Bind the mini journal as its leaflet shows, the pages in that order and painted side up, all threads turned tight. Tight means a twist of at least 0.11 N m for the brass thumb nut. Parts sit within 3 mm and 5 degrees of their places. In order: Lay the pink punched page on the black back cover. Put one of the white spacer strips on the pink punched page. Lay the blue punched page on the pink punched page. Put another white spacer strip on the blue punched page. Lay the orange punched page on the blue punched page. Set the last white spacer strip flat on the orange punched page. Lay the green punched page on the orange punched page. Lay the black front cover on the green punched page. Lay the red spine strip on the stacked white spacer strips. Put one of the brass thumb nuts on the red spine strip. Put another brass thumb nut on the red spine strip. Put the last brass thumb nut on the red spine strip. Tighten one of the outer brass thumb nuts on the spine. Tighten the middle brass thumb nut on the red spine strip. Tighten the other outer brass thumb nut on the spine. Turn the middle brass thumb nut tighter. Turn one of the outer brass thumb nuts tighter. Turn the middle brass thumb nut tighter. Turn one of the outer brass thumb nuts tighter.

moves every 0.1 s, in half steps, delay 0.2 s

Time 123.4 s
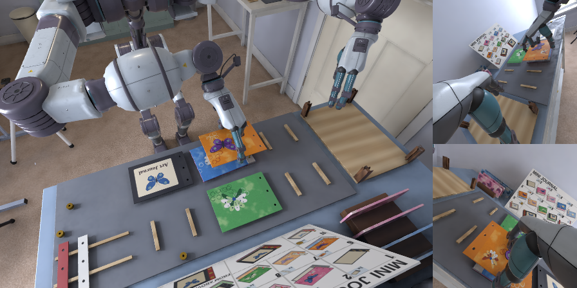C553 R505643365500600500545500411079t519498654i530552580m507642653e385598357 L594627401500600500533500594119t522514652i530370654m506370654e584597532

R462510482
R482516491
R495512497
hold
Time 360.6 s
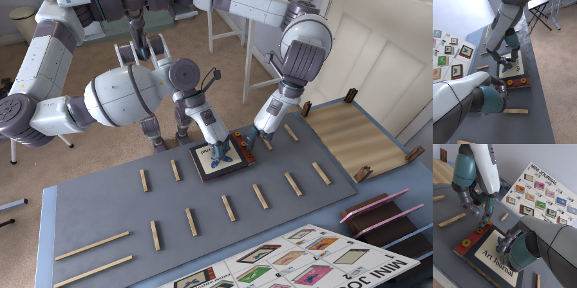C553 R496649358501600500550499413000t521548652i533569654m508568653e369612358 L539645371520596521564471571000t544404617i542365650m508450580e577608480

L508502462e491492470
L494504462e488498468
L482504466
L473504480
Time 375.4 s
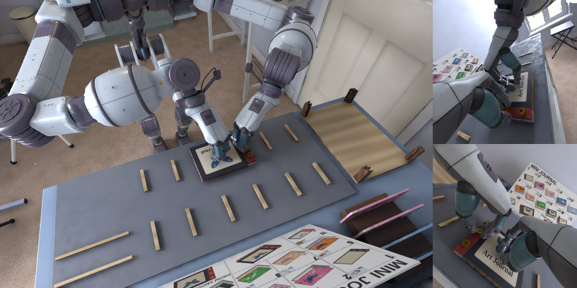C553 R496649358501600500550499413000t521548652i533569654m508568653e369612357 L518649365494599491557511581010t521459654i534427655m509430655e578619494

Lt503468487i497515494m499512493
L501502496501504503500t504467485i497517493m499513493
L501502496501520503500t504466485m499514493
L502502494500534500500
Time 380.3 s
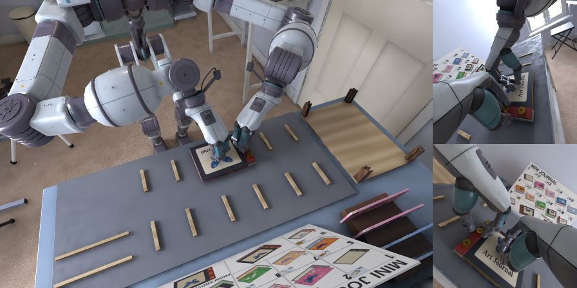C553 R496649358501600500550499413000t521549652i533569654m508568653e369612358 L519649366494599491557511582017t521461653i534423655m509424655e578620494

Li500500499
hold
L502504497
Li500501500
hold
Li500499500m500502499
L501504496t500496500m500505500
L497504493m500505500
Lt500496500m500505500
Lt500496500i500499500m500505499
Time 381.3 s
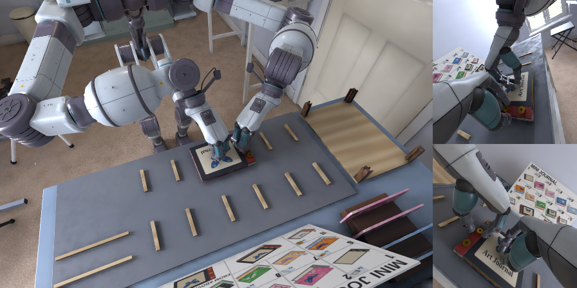C553 R496649358501600500550499413000t521549652i533569654m508568653e369612358 L519649366494599491557511582016t521460653i534422654m509426654e578620494

Lt500501500m500505500
Lt500497499i500501500m500501499
Lt502483494i499508498m499507496
Lt504470488i498514496m499512493
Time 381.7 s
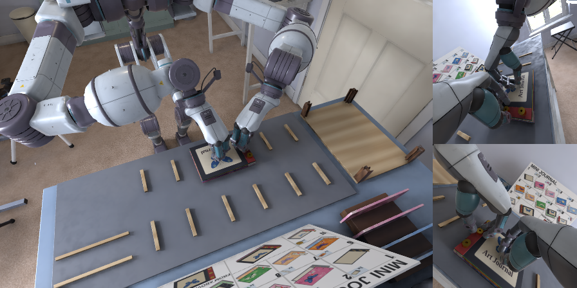C553 R496649358501600500550499413000t521549652i533569654m508568653e369612358 L518649365494599491557511582012t521458653i534421654m509431655e578620493

Lt503474490i498511496m499511494
Lt503473489i498510496m499510494
L502502497t504471488i498512496m499510495
Lt504471487i498514495m500505498
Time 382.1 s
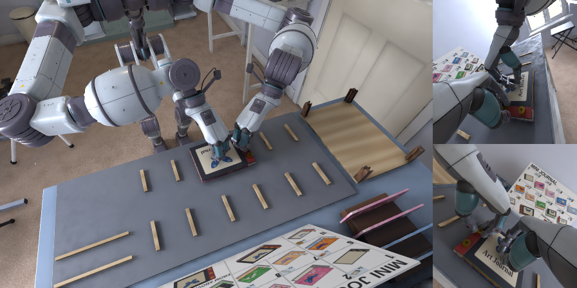C553 R496649358501600500550500413000t521548652i533569654m508568653e369612358 L519649365494599491557511582003t522454652i533425653m508435652e578620493

Lt504471487i497516494m500500501
Lt504472488m500505498
Lt503474489i497516495
Lt501487496i499508498m500502499
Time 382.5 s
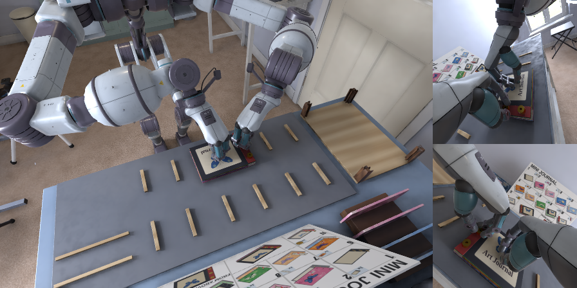C553 R496649358501600500550499413000t521549652i533569654m508568653e369612358 L519649366494599491557511582000t522452652i533424654m508442649e578620494

L499504494t500499500i501500500m500499500
Lt500500499i500499500m500498501
Lt500500499m500497500
Li500499500m500497501
Lt500500499i500498500m500496501
Li500497500m500495502
Li500498500
L498502496i500501500m500495502
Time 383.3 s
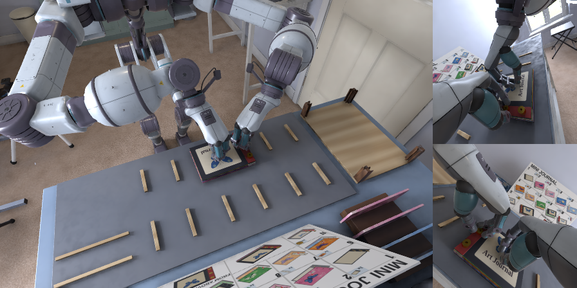C553 R496649358501600500550499413000t521549652i533569654m508568653e369612358 L519649366494599491557511582005t521456652i534421654m508440648e578620494

L495500497t500499500
L494502498i500503500m500495502
Li500503500
Li500503500
Lt500498500i500503500m501496502
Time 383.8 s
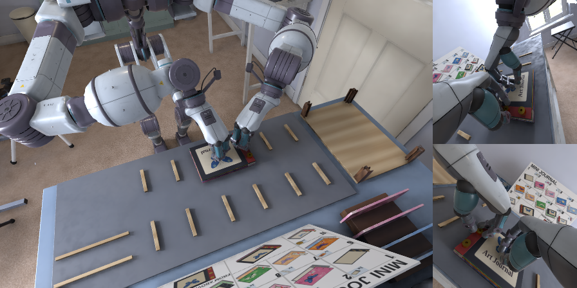C553 R496649358501600500550500413000t521548652i533569654m508568653e369612358 L519649366494599491557511582005t521456652i534422654m507438648e578620494

Lm501496502
Li500502499
Lt501498499
Lt501497499i500502499
Lt501496499i499503500
L498502496t501499499i499500499m501494503
L501500496
L501498496500502500500m500493503
L501496496
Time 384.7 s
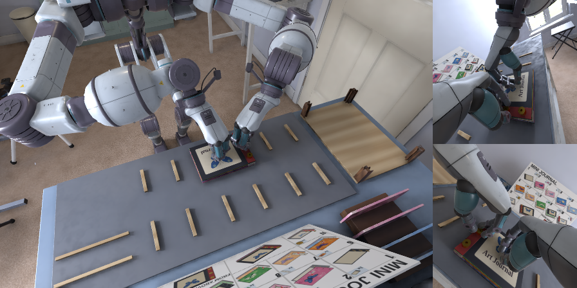C553 R496649358501600500550500413000t521548652i533569654m508568653e369612358 L519649365494599491557511582005t522456652i534425654m508437649e578620494

L501494496t500500499
L501494496i500500501m500503499
L499496497t500501500m500505498
Lt499504502i500499501m500496501
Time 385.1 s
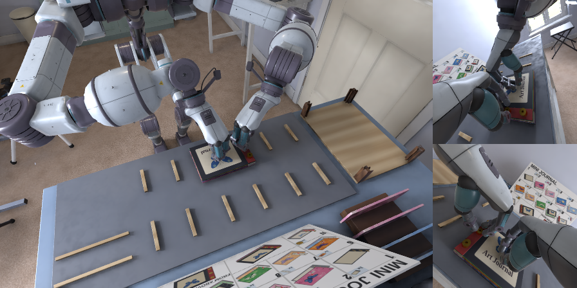C553 R496649358501600500550499413000t521548652i533569654m508568653e369612358 L518647365494599491557511581007t522456651i533425653m508431651e578620493

L501502498t499505503i500498501m500491503
L501504498m501490504
L500506500t500502501m501494502
L501510498t500501500m501497501
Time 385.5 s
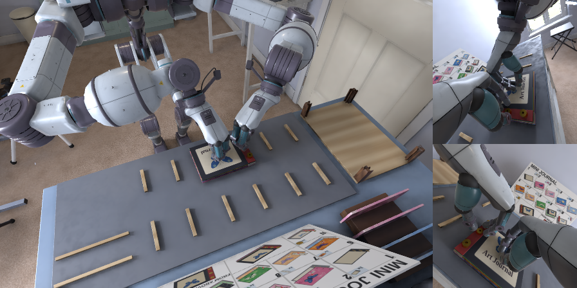C553 R496649358501600500550499413000t521548652i533569654m508568653e369612358 L518647365494599491557511581015t521460653i533423654m508427653e578619493

L501512498m500498501
L502512497t500501500i500499500
L502510497m500499500
L501510496
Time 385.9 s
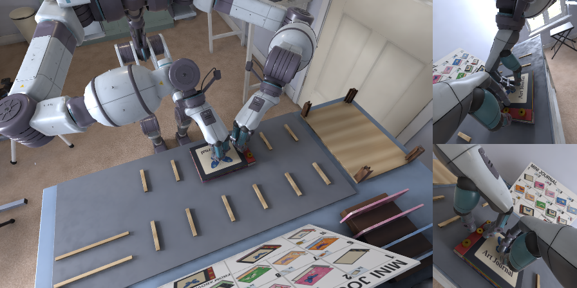C553 R496649358501600500550499413000t521548652i533569654m508568653e369612358 L518648366494599491557511581018t521461653i533423655m509423654e578620493

hold
hold
hold
hold
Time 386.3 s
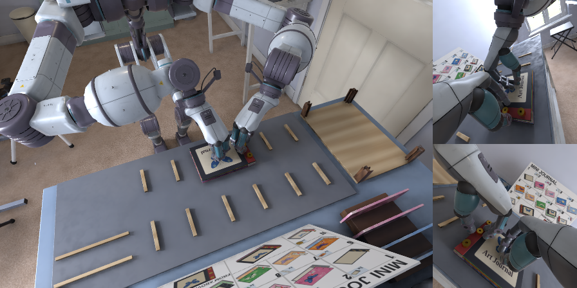C553 R496649358501600500550499413000t521548652i533569654m508568653e369612358 L518649365494599491557511581019t521462653i533422655m509422654e578621493

hold
L503504499t500498500i500502500m500502500
Lt500495500i500505500m500505500
Li500505500
Lt500495500i500505500m500505500
Lt500496500i500506500m500499500
L502504497502502501500t500500499i500501500m500501500
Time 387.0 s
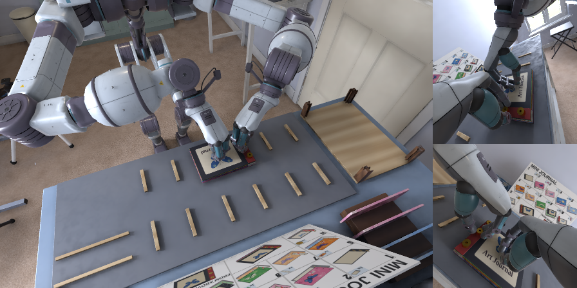C553 R496649358501600500550499413000t521548652i533569654m508568653e369612358 L518649366494599491557511581011t521458653i533426655m509426655e578620494

L504504498502514501500t501492497i499504498m499505498
L504504498500530500500t502485495i498507497m499509497
L505502496500538500500t502484495m499508496
L503502495502538501500t501483494i499509496m500508496
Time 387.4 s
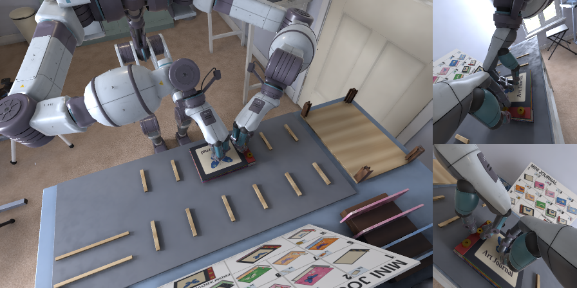C553 R496649358501600500550499413000t521549652i533569654m508568653e369612358 L518649366493599491563511577008t522456653i534428655m509427655e577621493

L503502495502538501500t500485495i499509497
L502502497500536500500t499483494i498510496e491498467
L501502496500524500500t499481493m500509496
Lt498487496i498507498m500506498
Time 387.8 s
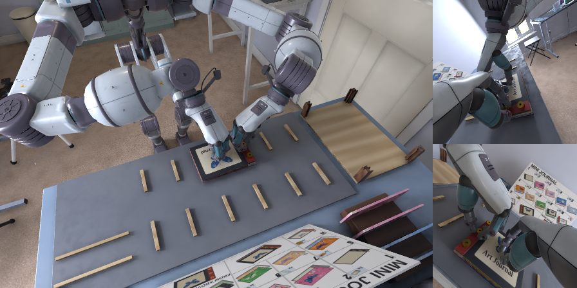C553 R496649358501600500550499413000t521548652i533569654m508568653e369612358 L518649366491599493582511557006t524454652i534429654m509428654e575622487

L501502498t498485495
Lt498487496
L501502498502502501500t498483494i498509497m500508497
L502502497502516501500t498481493i498510496m499509496
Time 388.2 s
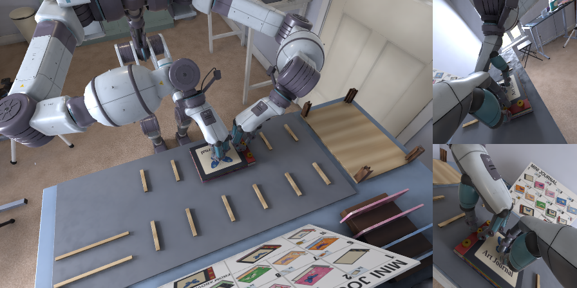C553 R496649358501600500550500413000t521548652i533569654m508568653e369612358 L518649365491599494585511551006t524455653i533428655m509428654e575622484

L502502497500530500500t498480492m499509495
L503504495501538498500t497483494m500508496
L503502495501540498500t497486495i499508497m500505497
L501502496503540499500t497486495m500506498
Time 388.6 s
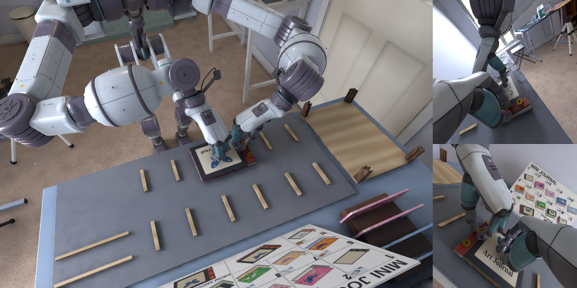C553 R496649358501600500550500413000t521548652i533569654m508568653e369612358 L518649365490599495592511538005t524454652i533429654m508429653e574623481

L502502497502540501500t497487495m500505498
L502502497502540501500e483490453
L501502496501540498500t497486495i498509497m500506497
L501502496501540498500t497483494i498510497m500507497
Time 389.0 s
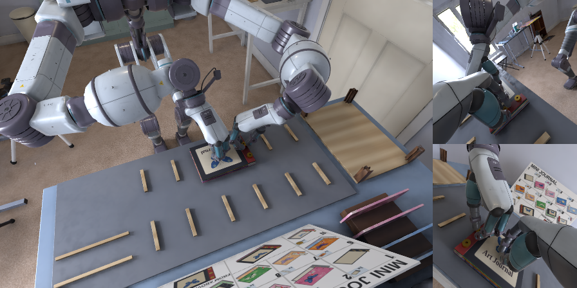C553 R496649358501600500550500413000t521548652i533569654m508568653e369612358 L519649365488599498599512510005t523454652i534428654m508429654e570623472

L502502497501536498500t498481493i498511496m500508496
L502502497501524498500m500507497
Lt497481493
hold
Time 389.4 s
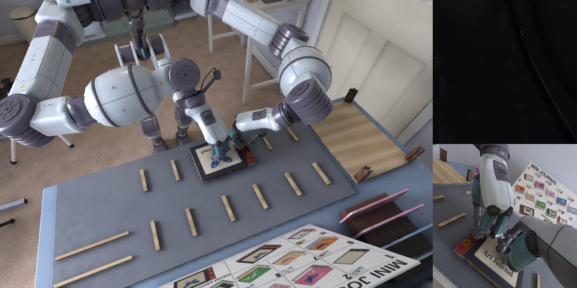C553 R496649358501600500550500413000t521548652i533569654m508568653e369612358 L519649365489599501598511484004t523454652i534428655m508430653e566621462

hold
Lt498491497i498506498m500504498
Lt501500500i500500501m500501500
Lt500501500i500499500m500499500
L503504499502500501500
Lt499500500i500499499m500499500
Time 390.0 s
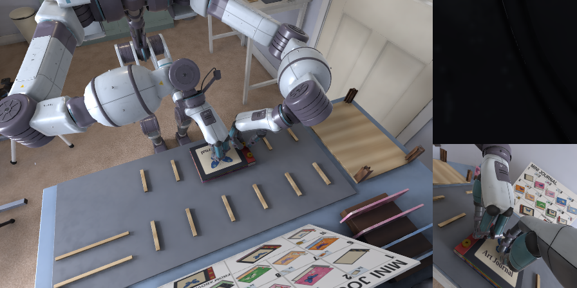C553 R496649358501600500550500413000t521548652i533569654m508568653e369612357 L519649365490599502598510482006t523455653i534427655m508429654e565621461

Lt499501500m500499500
Lt500503500i500496500m500496500
Lt500504499i500497500m500496499
Lt500502499m500496499
hold
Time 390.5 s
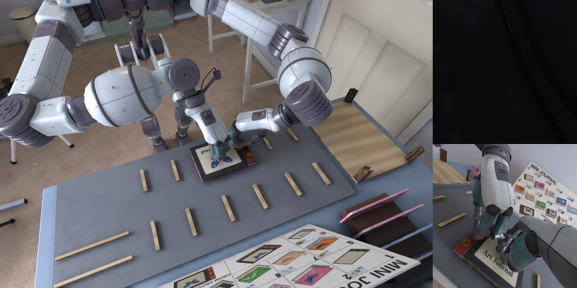C553 R496649358501600500550500413000t521548652i533569654m508568653e369612358 L519649365489599502598511482010t523457653i534425654m508427654e565621461

Lm500500501
Lt499501501
Lt499502501m501500501
Lt499502501i499499500
hold
L502502497500488500500
L501502498500466500500
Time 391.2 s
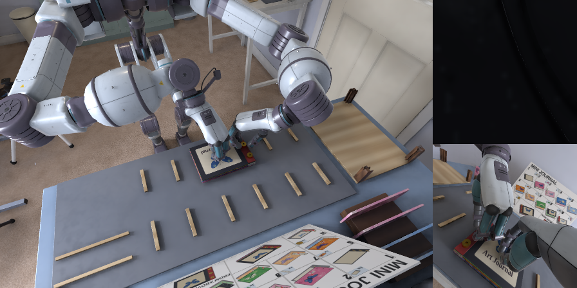C553 R496649358501600500550499413000t521548652i533569654m508568653e369612358 L519649365489599502598511482017t522460653i534423655m509423654e565621461

L502504501500438500500e534506571
L502504504500414500500
L501502503499402502500t500501500
L499502502497402501500e541494609
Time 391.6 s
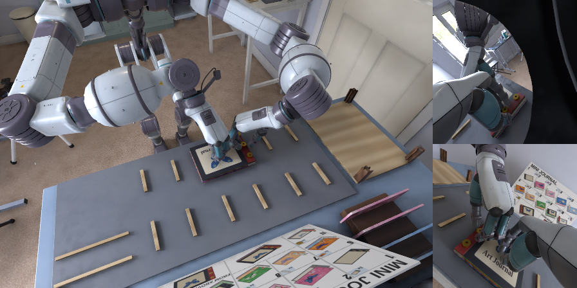C553 R496649358501600500550500413000t521548652i533569654m508568653e369612358 L518649365490599500599510505018t522461653i534422655m509423654e568622468

L499502502496412502500
L499502502496430502500
L498502499496452502500
L499502497497474501500
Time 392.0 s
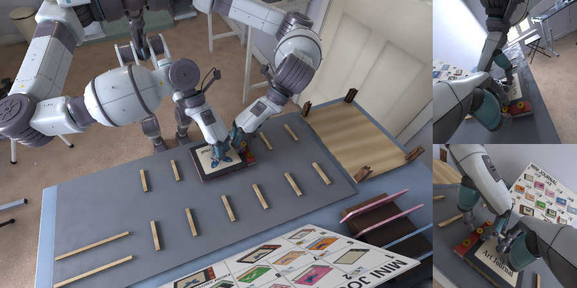C553 R496649358501600500550499413000t521549652i533569654m508568653e369612357 L518649366493600494574509567019t522462653i534422655m509423654e576621488

hold
hold
hold
Lt500497500i500504500m500504500
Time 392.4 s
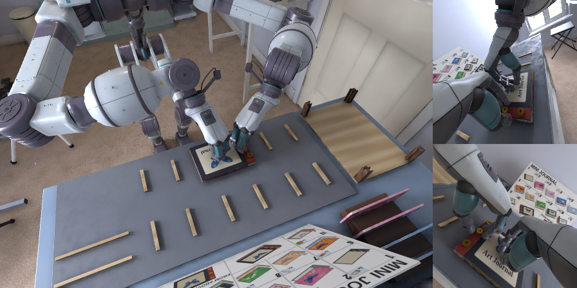C553 R496649358501600500550499413000t521549652i533569654m508568653e369612358 L518649366494599491557511582019t522462653i534422655m509423654e578620493

Lt500496500i500505500m500505500
Li500505500
Lt500496500i500505500m499500500
Li500503500m500499500
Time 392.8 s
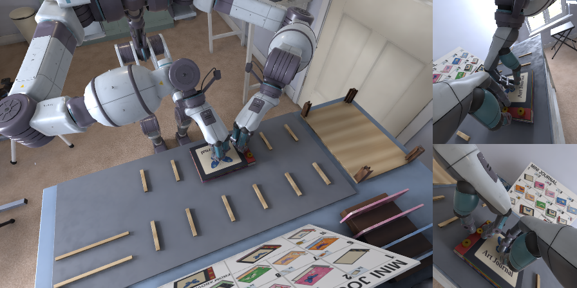C553 R496649358501600500550499413000t521549652i533569654m508568653e369612357 L518649366494599491557511581013t522459653i534426655m509426655e578620494

Lt499500500i500501500m500502500
Lt501491497i499505498m500506498
Lt501485494i498508496m499509496
Lt502485495i498508497
Lt501485495i498508497m499509496
hold
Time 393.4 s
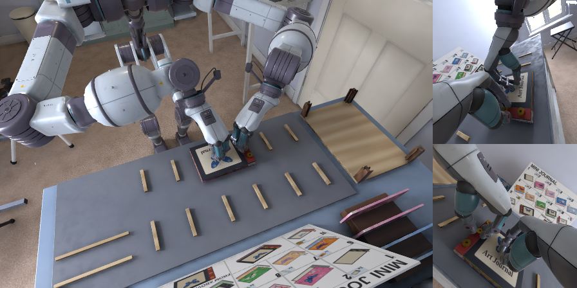C553 R496649358501600500550499413000t521549652i533569654m508568653e369612357 L518649366494599491557511581007t522456652i534429654m509427654e578620493

Lt502484495
Li499509497
hold
L502502497500512500500t502482494m500510496
L502502497500526500500i498509497
L503502495502536501500t501485495i498507497m500508496e494500477
L503502495502538501500t501483494i498508497m499509496
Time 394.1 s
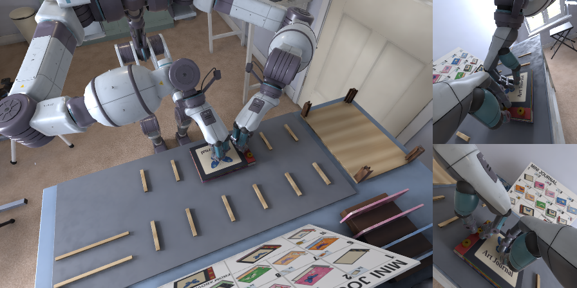C553 R496649358501600500550499413000t521549652i533569654m508568653e369612357 L518649366494599491560511580006t522455652i534430654m508428654e578620493

L502502497502538501500t501480493i498510497m499510496
L502502497500538500500t501479492i498511496
L503502495500538500500t500480493
L503502495502538501500t498486495i498508497m500506497
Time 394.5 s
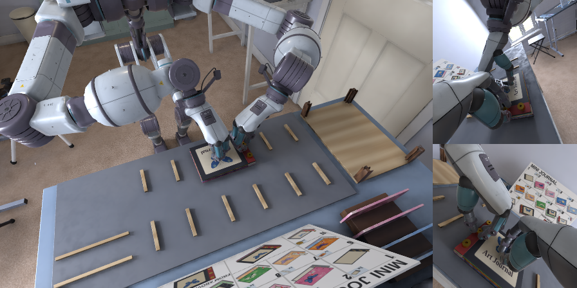C553 R496649358501600500550499413000t521549652i533569654m508568653e369612358 L518649366491599493578511561005t523455652i534430654m508430654e576621488

L502502497503528499500t498484494i497509496m500506497
Lt497482493i497511496m500507497
Lt497480492i497512495
Lm500507497
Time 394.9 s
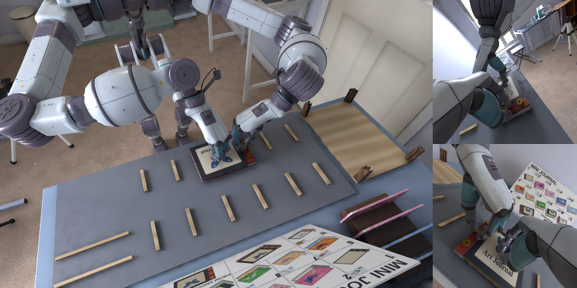C553 R496649358501600500550500413000t521548652i533569654m508568653e369612358 L518649365490599495591511539004t525454652i534429654m508431653e573622480

hold
L502502497502510501500t496481493
L502502497500522500500e494496477
L502502497500530500500
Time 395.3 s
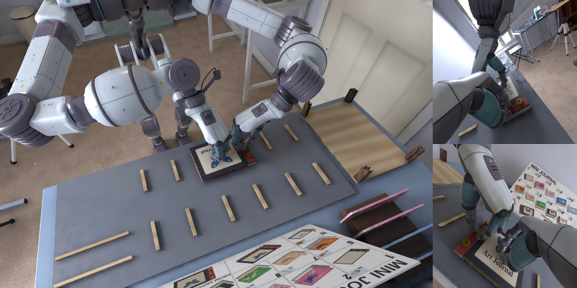C553 R496649358501600500550500413000t521549652i533569654m508568653e369612358 L518649365490599496592511538003t525454652i534429654m508431653e573622480

L503502495500532500500
L503502495502532501500t499480492i498512496m500508496
L502502497503532499500
L502502497501532498500
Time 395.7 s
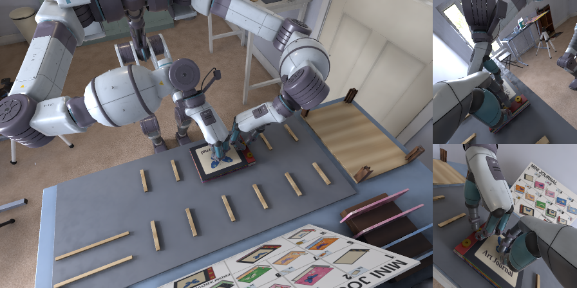C553 R496649358501600500550499413000t521549652i533569654m508568653e369612357 L519649365489599497598511518003t525453652i534429654m508431653e571622474

L501502496501532498500t497484494i497509497m500507497
L501502496503532499500t497482493i497511496m500507496e483488460
L502502497503532499500
L502502497500524500500
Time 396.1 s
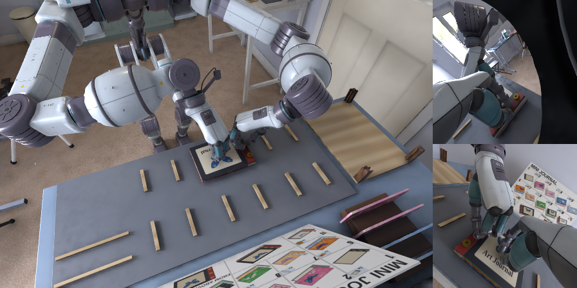C553 R496649358501600500550500413000t521548652i533569654m508568653e370612357 L519649365489599500599511495001t528452652i534429655m508433653e568622466

hold
hold
Lt495484494i497511496m500504499
Lt498493497i499505498m500502499
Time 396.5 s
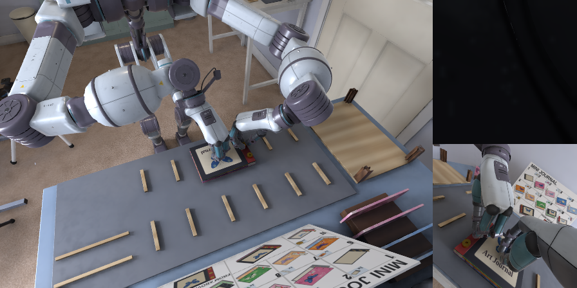C553 R496649358501600500550500413000t521549652i533569654m508568653e370612357 L519649365489599501598511482000t529451652i534429655m507434651e565620461

Lt500501500i501500500m500499500
Li500499500
hold
Lt499501500i499499500m500498500
Lt499502500i500499500m500497501
Lt499504500i500496500m500494501
Lt499504500i500496499m500494501
Lt500502500m500494501
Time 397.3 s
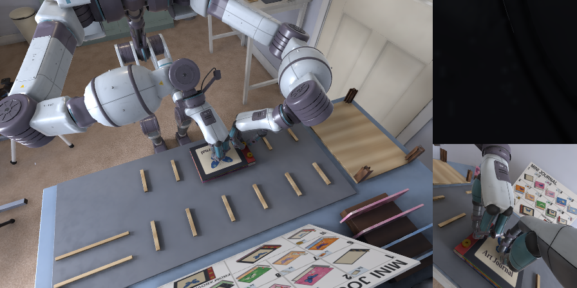C553 R496649358501600500550500413000t521549652i533569654m508568653e369612357 L519649365489599502598511482005t530455652i534426655m507433651e565620461

Li500499500m500495501
Lt500499500i500501501
Li500501500
Lm500502500
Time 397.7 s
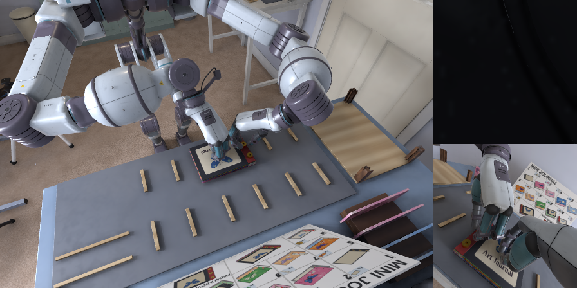C553 R496649358501600500550499413000t521549652i533569654m508568653e369612357 L519649365489599502598511482013t529457652i534422655m507426652e565620461

Lt496502501i500499500m501500501
Lt494505501i500498500m501497502
L501504498501488498500t494506501i499497500m501495502
L501504498501468498500m501495502
L502504501500442500500t498503500
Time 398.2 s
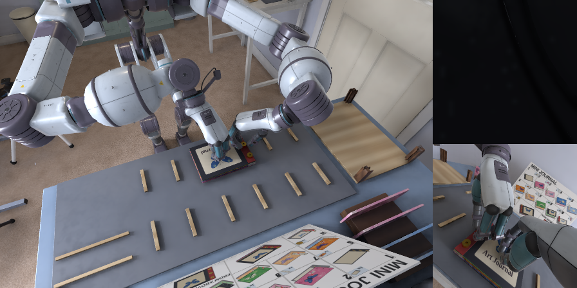C553 R496649358501600500550499413000t521549652i533569654m508568653e369612357 L519649365489599502598511483016t525460653i534422655m508424653e565620461

L502504504499420502500t498501500m501499500e542506595
L501502503499410502500
L500502500499408502500
L499502497496412502500e531488590
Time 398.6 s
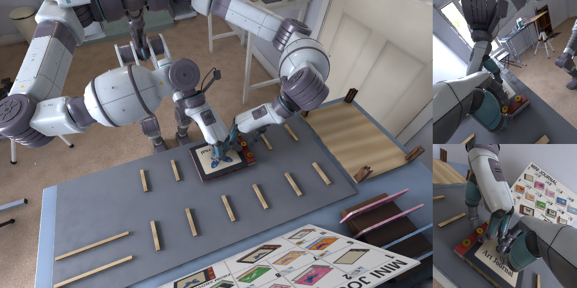C553 R496649358501600500550500413000t521549652i533569654m508568653e369612357 L519649365491600498596509528022t522463653i533420654m509421655e571622473

L503502495496422502500
L503500495496442502500
L503504495497470501500
hold
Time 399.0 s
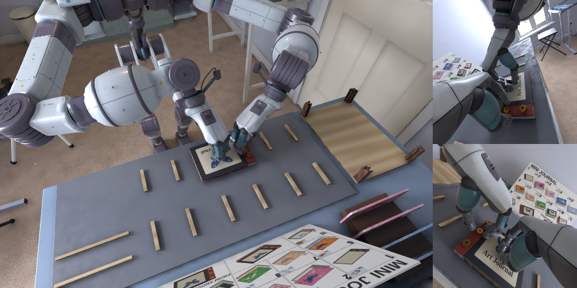C553 R496649358501600500550499413000t521549652i533569654m508568653e369612358 L519649365493600493564510577022t521463653i533420654m509421654e577619490

L503504495499498502500
hold
L502504497
hold
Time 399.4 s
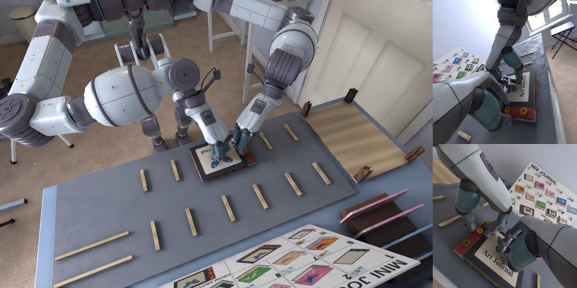C553 R496649358501600500550499413000t521549652i533569654m508568653e369612358 L519649364493599491557511582022t521463653i533420654m509421654e578619493

hold
Lm500501500
Lt500496500i500504500m500504500
Lm500505500
Lt500496500i500505500m500505500
Lt500496500i500505500m500505500
Lt500496500i500505500m500505500
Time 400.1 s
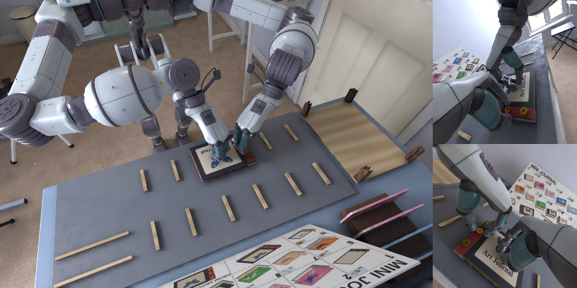C553 R496649358501600500550499413000t521549652i533569654m508568653e369612358 L519649364493599491557511581017t521460653i533423655m509424654e578619493

Lt500496500i501500500m500505500
Lt500501500i500499500m500505500
Lm500505500
Lt501493498i499506499m500502499
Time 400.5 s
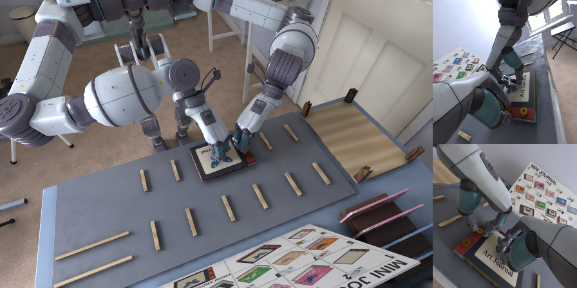C553 R496649358501600500550499413000t521549652i533569654m508568653e369612358 L519649364493599491557511581010t521458654i534426655m509430655e578619493

Lt502480494i498511497m499506496
Lt502478493i498512496m499506496
Lt502485495i499509497m499503498
Lt503483494i498511496m500501499
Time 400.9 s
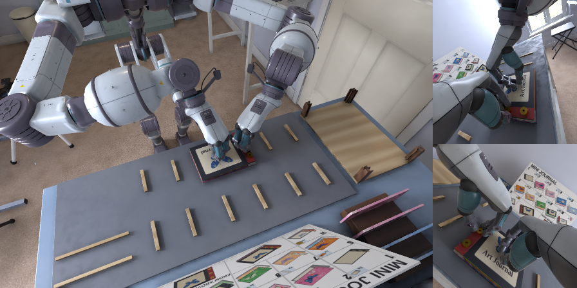C553 R496649358501600500550499413000t521549652i533569654m508568653e369612358 L519649364493599491557511581005t521456653i534426655m509435653e578619493

Lt504481493i498513495m500502499
R498528499 Lt504478492i497515495m500504498
L501502496501504498500t505473489i497517493m499506497
L499502494500516500500t506470488i496519493m499506497
L500502493500528500500t506471488
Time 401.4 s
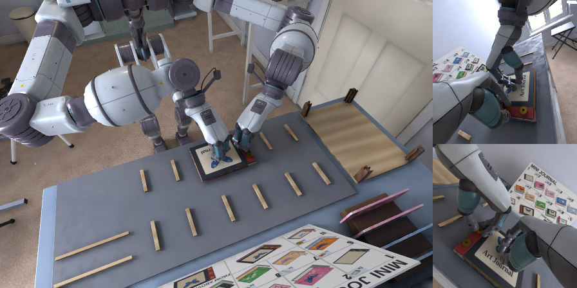C553 R496649358501600500550499413000t521549652i533569654m508568653e369612358 L519649364494599491557511581000t520454652i534426655m508440650e578619493

L500502493500536500500t506470487i496520492m500506497
L500502493502538501500i496521492
L498504492502538501500t506470487
L499502494502534501500e490500465
